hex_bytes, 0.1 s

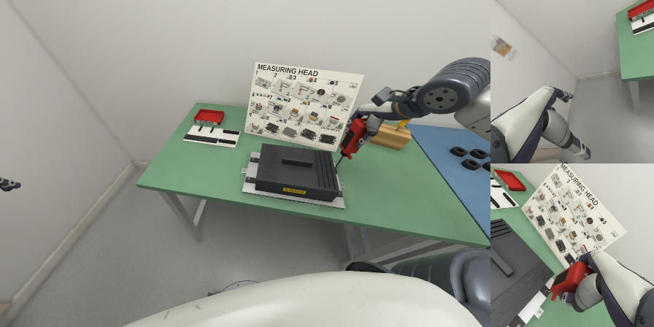R 338 326 389, -3 100 -2, -7 2 100, 36, tips 17 19 124, 24 69 125, 8 70 125, -11 43 56, -22 41 51. L -521 319 155, -1 100 0, 42 0 -91, 96, tips 15 12 123, 23 -106 124, 7 -106 126, -10 -41 66, -22 -39 59. Base. Head -13 49. Camera 507, 0 76 66, 100 0 0

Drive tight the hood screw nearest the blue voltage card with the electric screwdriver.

8048067FD80B802780C978008008007FB7F48007F380780C800800800800800800800800800800800800000800800800800800800800800800800800800800800800800800800800800
